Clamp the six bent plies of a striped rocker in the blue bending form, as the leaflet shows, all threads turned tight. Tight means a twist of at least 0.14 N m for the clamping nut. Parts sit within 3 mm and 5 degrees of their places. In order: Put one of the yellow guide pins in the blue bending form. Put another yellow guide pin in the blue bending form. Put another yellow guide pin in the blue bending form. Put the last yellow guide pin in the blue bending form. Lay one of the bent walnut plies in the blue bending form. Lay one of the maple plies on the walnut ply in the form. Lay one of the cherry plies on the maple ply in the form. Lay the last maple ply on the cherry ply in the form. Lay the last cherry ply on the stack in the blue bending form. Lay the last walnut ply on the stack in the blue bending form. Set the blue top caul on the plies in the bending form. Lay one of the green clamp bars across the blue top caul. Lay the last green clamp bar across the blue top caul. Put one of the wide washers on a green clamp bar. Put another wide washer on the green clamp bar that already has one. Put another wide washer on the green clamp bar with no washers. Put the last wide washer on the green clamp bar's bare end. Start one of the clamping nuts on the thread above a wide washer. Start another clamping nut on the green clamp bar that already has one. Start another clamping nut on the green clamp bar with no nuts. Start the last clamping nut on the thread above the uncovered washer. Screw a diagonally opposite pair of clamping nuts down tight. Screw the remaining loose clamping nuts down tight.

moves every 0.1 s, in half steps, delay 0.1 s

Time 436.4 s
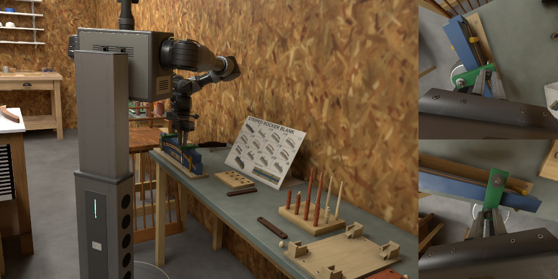C515 R470635694500600500592500462020e523534696 L457634752500600500600500494014e403538744

R500498500501392502500e493486505
R499500498500392500500
R500500500500414500500
R500500500500458500500
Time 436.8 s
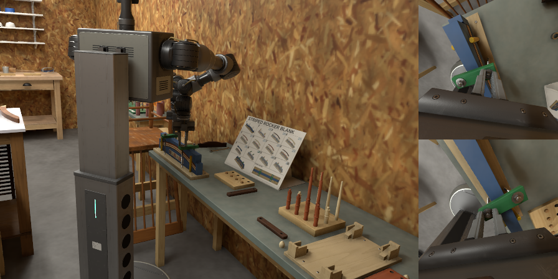C515 R470635694500600500593500537020e521532697 L457634752500600500600500494014e403538745

hold
hold
hold
R498498501500500500480
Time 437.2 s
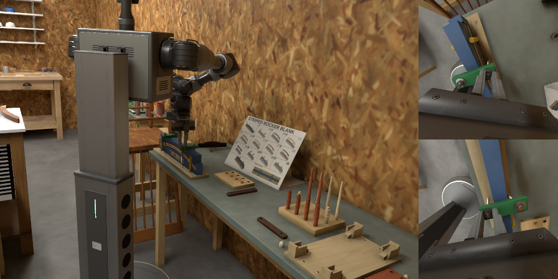C515 R470635694500600500588500547020e522532697 L457634752500600500600500494014e403538745

hold
R500500500
hold
hold
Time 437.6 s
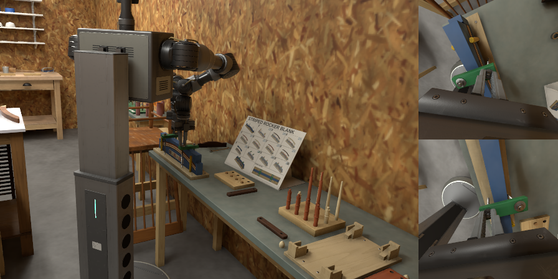C515 R470634694500600500588500547012e521532697 L457634752500600500600500494014e403538745

hold
R499500498500508500500
R499500498500544500500
R499502498500586500500e506506498
R499502498500610500500
